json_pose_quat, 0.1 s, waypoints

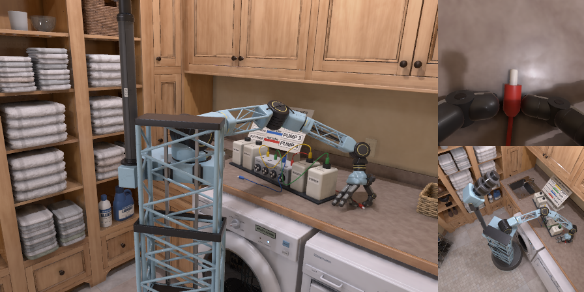R 402 -769 965, -34 -7 -94, -36 93 6, 21, tips 0 -24 156, 30 124 157, 0 20 160, -30 124 157. Base. Camera -1171 -322 1669, 95 16 -27, 18 -98 2
{"arm": {"position": [0.402, -0.769, 0.965], "rotation": [0.175, 0.188, -0.966, 0.003], "gripper": 0.021, "thumb": [0.000, -0.024, 0.156], "index": [0.030, 0.124, 0.157], "middle": [0.000, 0.020, 0.160], "ring": [-0.030, 0.124, 0.157]}, "base": [0.000, 0.000, 0.000]}

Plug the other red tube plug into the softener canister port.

{"arm": {"position": [0.401, -0.767, 0.959], "rotation": [0.177, 0.189, -0.966, -0.003], "gripper": 0.012, "thumb": [0.000, -0.022, 0.158], "index": [0.030, 0.125, 0.157], "middle": [0.000, 0.014, 0.160], "ring": [-0.030, 0.125, 0.157]}, "base": [0.000, 0.000, 0.001]}
